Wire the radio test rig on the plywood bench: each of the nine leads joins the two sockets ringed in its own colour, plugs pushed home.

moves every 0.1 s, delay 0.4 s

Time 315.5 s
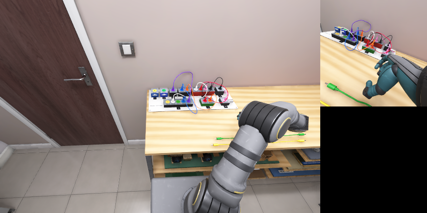C547 R606639352451587499497499600025t514513590i513566592m505536562e567565302

hold
hold
R499500501
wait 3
B500501500
B497509500
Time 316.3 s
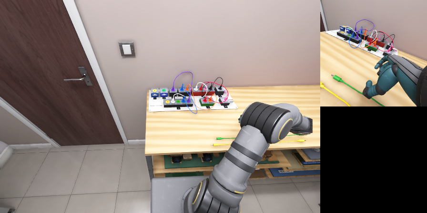C547 R607640349451587496493500600025t514513590i513566592m505536562e568566302

B491523500
B486536500
B485541500
B488534500
B494519500
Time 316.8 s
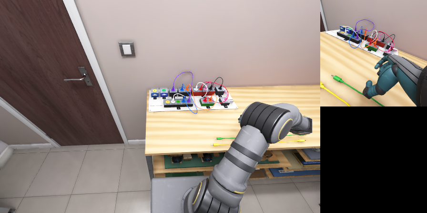C547 R607641349451587496493500600025t514513590i513566592m505536562e567566302

hold
hold
hold
hold
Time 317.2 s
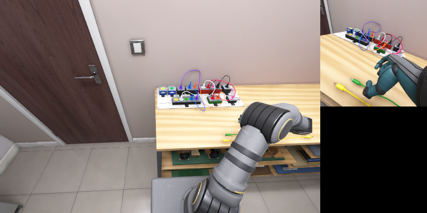C547 R609644348451587496493500600025t514513590i513566592m505536562e571570301

hold
hold
R500506501
R499513501
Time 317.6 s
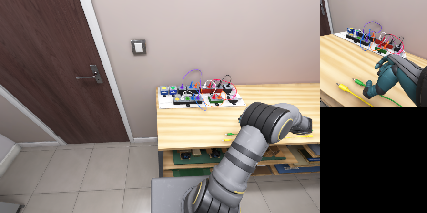C547 R598641346451587497494500600025t514513590i513566592m505536562e558566299

R496522501
R494528500
R493527500
R494523500
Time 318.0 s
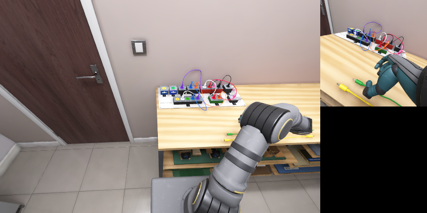C547 R598641346451587497494500600025t514513590i513566592m505536562e559566299

R495515500
hold
hold
hold
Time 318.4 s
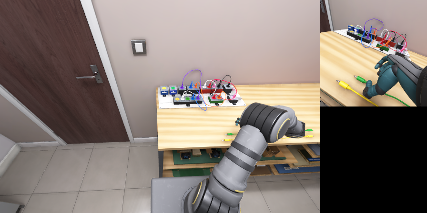C547 R596649346451587497494500600025t514513590i513566592m505536562e560569301

hold
R496506500t500502500i500497500
R493512500t500504500i501495500
R490517500500500501500
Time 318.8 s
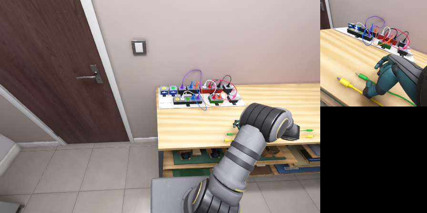C547 R595652346451587497494500600025t514513590i513566592m505536562e560569302

R490518500i500495500
R491516499t500502500i500495500
R492513500i500495500
R494509500t501503500i501495500
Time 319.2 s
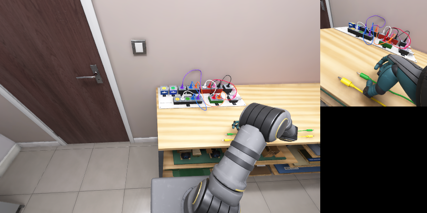C547 R594654346451587497494500600021t513516590i514562592m505536562e560569302

R496506500t501504500i501495500
R497504500i501495500
R498503500t500504500i500495500
Rt500504500i500495500
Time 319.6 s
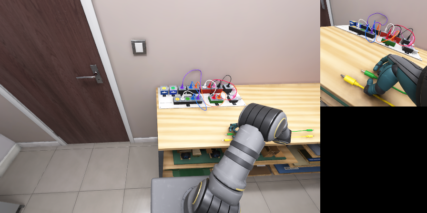C547 R591659346450587497494500600016t514518590i514557592m505536562e561571303

Rt500504500i500495500
Rt500504500i500495500
Rt500504500i501495500
Rt500501500i500499500
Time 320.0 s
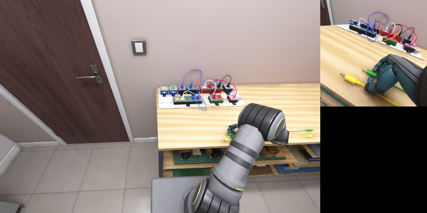C547 R590660346450587497494500600008t514523590i515551592m505536562e561571303

Rt501503499i501496498m500500499
Rt500506497i501493496m500500497
Rt501507497i502492496
Rt500505498i501495497m500500497
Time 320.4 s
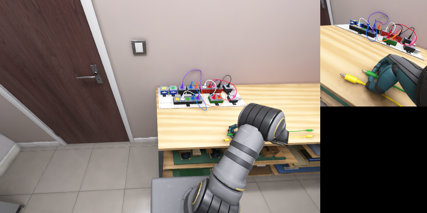C547 R590660346450587497494500600003t515526591i516547593m505536562e561571303

Rt500504499i500496498m500500497
hold
Rm500500497
Ri501495498
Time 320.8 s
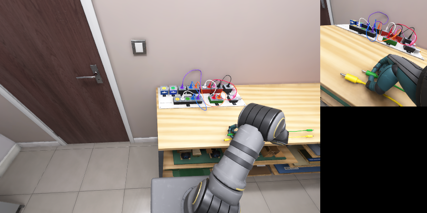C547 R590661346450587497494500600002t515527590i517546592m505536560e561571303

hold
hold
hold
R500492501
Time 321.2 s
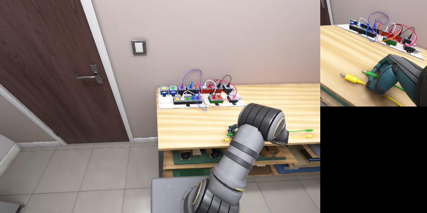C547 R590660346450587497494500600002t514526590i516546592m505536556e561571303

R498482502501500499500
R494471507502500496500
R488464514503499491500
R477462526505498483500
R468462536506496475500
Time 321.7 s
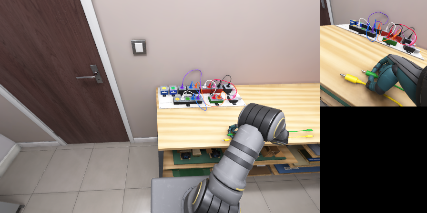C547 R590660346450587497494500600002t514526591i516546592m505536555e561571303

R460465544508496469500
R457468548509495466500
R455473550510495465500
R455476551510495465500
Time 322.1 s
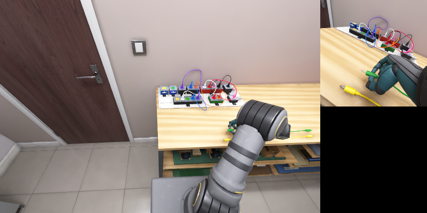C547 R588651349457590499493498600002t514526591i516546593m505536555e554564300

R455479551510495465500
R456479550510496465500t501506498i501494497m500501499
R456478549510496464500i501493496
R456477549510496464500t501507497m500501498
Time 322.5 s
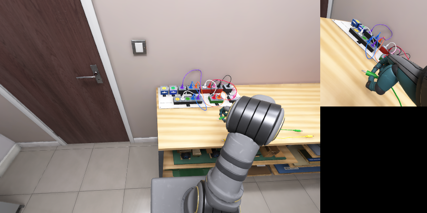C547 R576641363490599506486493599002t514526591i516546593m505536555e540553291

R455478549510496464500t501508496i502492495
R455480549510495465500t501509496i502491495e441517520
R454484550510495464500e434526524
R455489550511495465500e434534526
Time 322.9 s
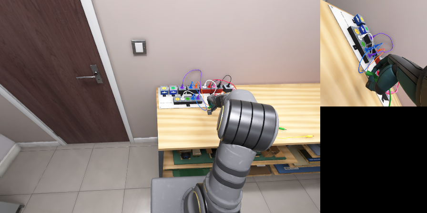C547 R564635379526595516478490597002t514526591i516545592m505537555e532551287

R459501546510495467500e445539528
R467515541508496472500m500500499e458542529
R478528532506497480500e473540529
R488536524504498487500e485536527
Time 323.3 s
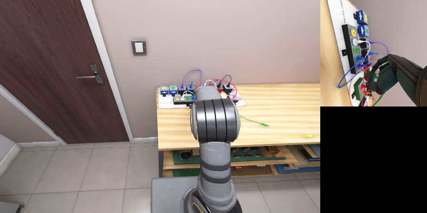C547 R552629394558577526470490595002t514527591i517545592m505538553e517555292

R495536516
R500532510t501507497i500494496
R501521505t501505498i500495497
R502512502m500500501
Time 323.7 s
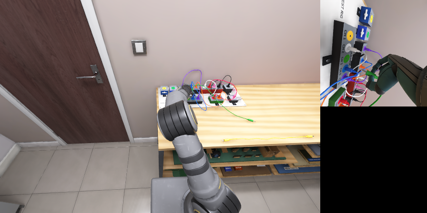C547 R542631408578552535463493593002t514527591i517545592m505538553e502567301

Rm500500502
hold
hold
hold
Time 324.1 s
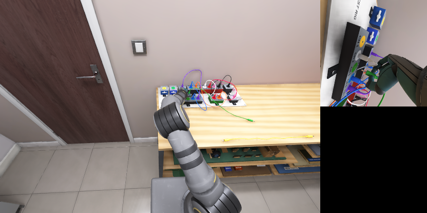C547 R540640412580547537462493592002t514527591i516545592m505538552e500575307

hold
hold
R501499499
hold
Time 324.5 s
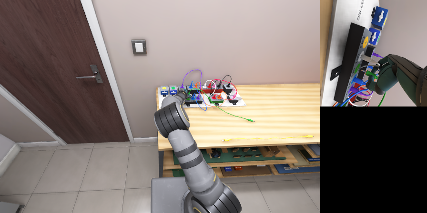C547 R541642412580547537461493592002t514526591i516545592m505538554e501575307

hold
R501500500
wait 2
R501503501501500497500
R500507501501500495500
R500509501501500494500
R500509501501500496500
R500508500
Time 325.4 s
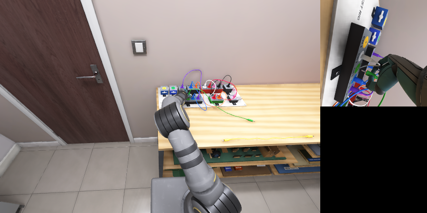C547 R541642412580547537461493592002t514526591i516545592m505538554e501575307

R500508500
hold
R501503500
hold
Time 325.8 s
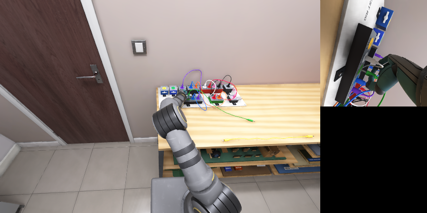C547 R541644412582542538461494592002t514526591i516545592m505538554e499578309

Rt501506498i501494497
Rt501507497i501493496m500500499
Rt501508497i501492496
Rt502511495i501490493
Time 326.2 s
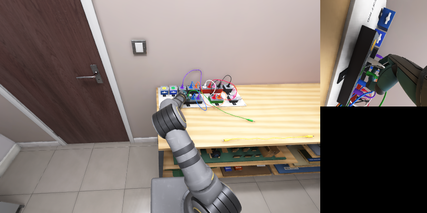C547 R540645413582542538461493592002t514526591i516545592m505538554e499579309

Rt503518490i502483487m500500501
R501502499t504525484i503478480
R501504500i505478480m500500499
R501506500
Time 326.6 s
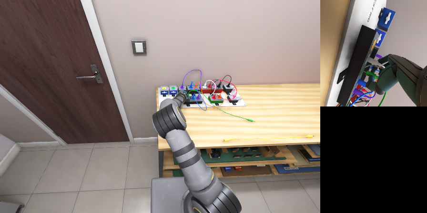C547 R540645413582542538461493592002t514527591i518545593m505538554e499579309

R501508500t505525483
R500510500i506477479
R500510500
R500512500
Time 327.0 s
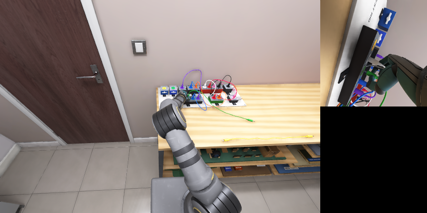C547 R541646412582542538461494592001t514528591i516545593m505538553e499579309

hold
hold
hold
hold
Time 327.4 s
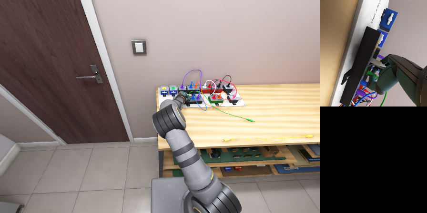C547 R548649411583542537462493592001t513528591i516545593m505538553e505582309

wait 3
R500502500t505522487i505479482m500500501
R499497500t503509495i502494493m500499504
R494490497t501492500i499513499m500498507
R488481494t500486501i497520499m500500505
R482468492t500484501i497521499m500500506
R482458491500499500500i498511500m500501506
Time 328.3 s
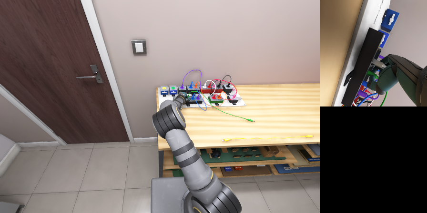C547 R548650411583542537462493592001t513528590i516545593m505538553e505583309

R496447490500496501500t500496499i499503500
R516443490499492503500m500500501
R545451490499490505500i500499500
R567463490498490507500t500501500m500500498
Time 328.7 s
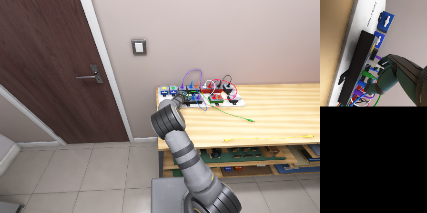C547 R538644411582542538461494592020t513517591i514563591m505537560e498577307

R580477488497495508500m500500499
R585486485497501509500
R585496480496508510500
R585503477496515511500
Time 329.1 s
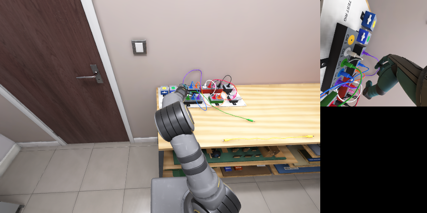C547 R540628408579544543455493589026t514513590i513566591m505537564e504565300

R583510473496521512500
R581515471496526512500
R578521468495530512500
R574525467495532512500
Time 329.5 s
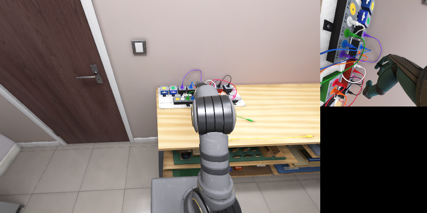C547 R564623404574553543455492589025t513514590i513565591m505537563e524557298

R569528466496534512500
R564529465497534511500
R560530465498534510500
R556531466498533510500
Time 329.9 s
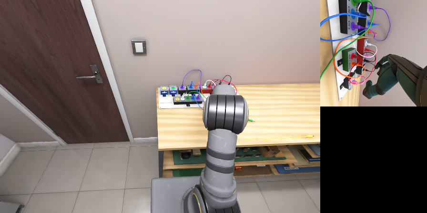C547 R590627395574564521479492597025t513514590i513565591m505537563e530558300

R549533470498528508500
R541534475498522506500
R530532482499514504500
R520527487
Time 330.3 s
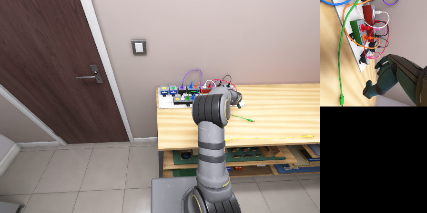C547 R610637383568573493515496599025t514514590i513565591m505537563e527568310

R511518493
hold
hold
hold
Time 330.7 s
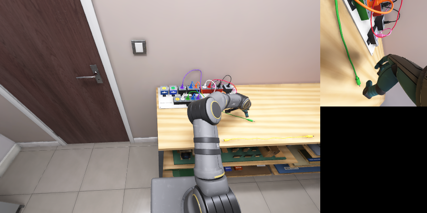C547 R624647374557578474541500591025t514514590i513565591m505537563e528580319

hold
R504506498t500502500i500497500
R508511496t500504500i500495500
R511516494
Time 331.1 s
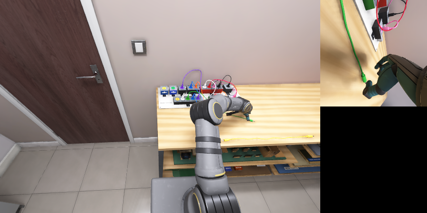C547 R626652372556579473543500590025t514514590i513565591m505537563e531582320

R512516494i500495500
R510514495t500502500i500495500
R508511496i500495500
R505508498t501503500i501495500
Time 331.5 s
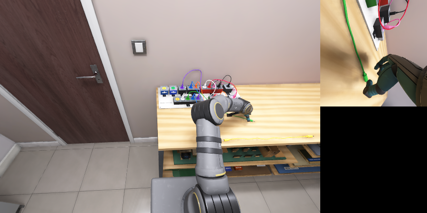C547 R628654372556579473543500590021t514516590i514562591m505537563e532583320

R504506498t501504500i501495500
R503504499i501495500
R502503499t500504500i500495500
Rt500504500i500495500
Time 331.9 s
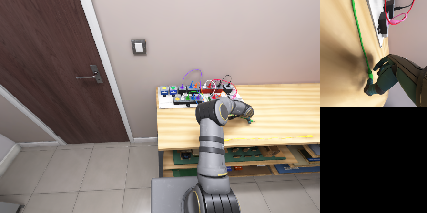C547 R630658370556579473543500590015t514519591i514556592m505537563e536584321

Rt500504500i500495500
Rt500504500i500495500
Rt500504500i500495500
Rt500500499i500499499
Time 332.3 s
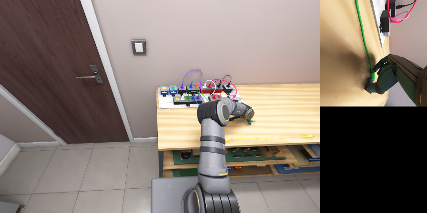C547 R631660370556578473543500590008t514523591i515551592m505537563e537584321

Rt501502498i501497498m500500499
Rt501505497i501494496m500500497
Rt501504498i501495498
R500499500t500503499i500497499m500500497
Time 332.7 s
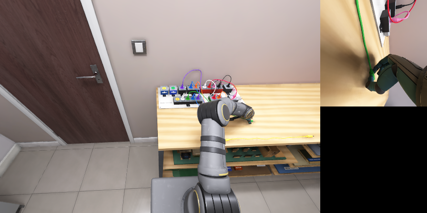C547 R632659370556579473543500590003t514526591i515547592m505537563e537584321

R500491500500499501500m500500497
R499482501
R493471505502499504500m500500497
R485464510504498507500e493478489
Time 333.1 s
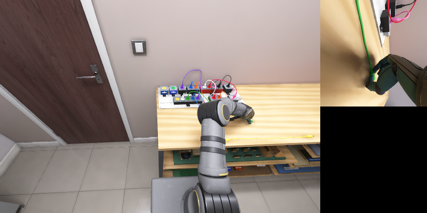C547 R632660370556579473543500590003t515526590i516546591m505537560e537584321

R470460518507496514500i501496498m500500498
R457458527511495520500
R445457534514493526500
R438456538515492529500
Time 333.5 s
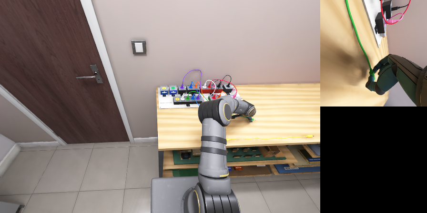C547 R630654370554580474543500590003t515526590i515547592m506537557e537582319

R434457539516492530500t501504499i501495498m500501499
R432460540515493531500t501505498i501495497m500501498
R430464540515494532500t501506498i501494497
R428468540514495533500t501507497i501493496
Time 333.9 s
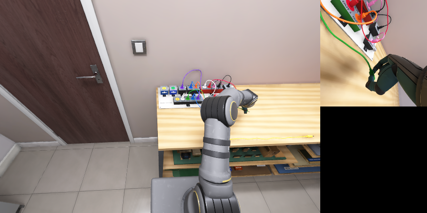C547 R617642379538592486538498593003t515526590i516546592m506537555e536572314

R426473539513496533500t501508497m500500499e499497497
R424479538512498533500
R423484539512500533500
R422488539511502533500
